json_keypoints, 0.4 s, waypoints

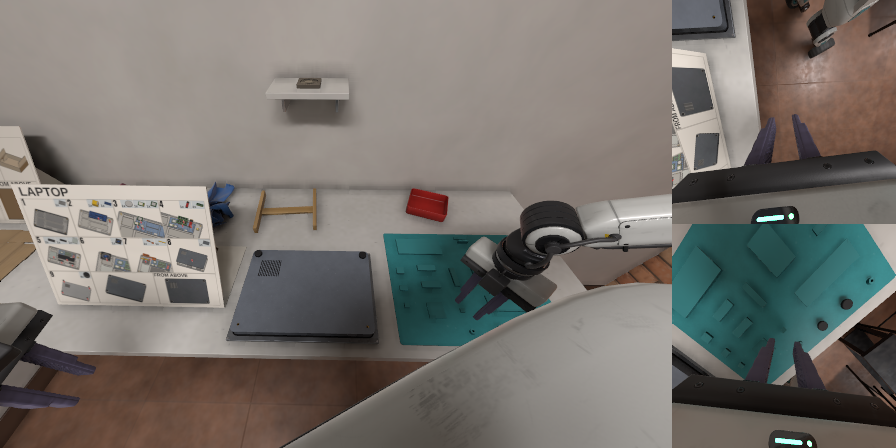R 222 -396 867, 1 0 -100, -98 -20 -1, 35. L 375 328 917, 0 0 -100, -94 33 0, 31. Base. Head -24 47. Camera 143 -32 1368, 62 -28 -73, -41 -91 0
{"right": {"points": [221.0, -396.2, 986.8, 248.3, -390.6, 867.0, 194.9, -401.6, 866.7]}, "left": {"points": [374.9, 327.2, 1037.3, 350.8, 336.0, 917.3, 398.9, 319.1, 917.2]}, "base": [0.0, 0.0, 0.000], "head": [-0.420, 0.819]}

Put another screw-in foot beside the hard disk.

{"right": {"points": [156.2, -449.9, 968.6, 183.2, -444.3, 848.7, 129.8, -455.1, 848.5]}, "left": {"points": [375.2, 326.9, 1037.4, 350.9, 335.9, 917.4, 399.6, 318.7, 917.4]}, "base": [0.2, 0.0, 0.000]}
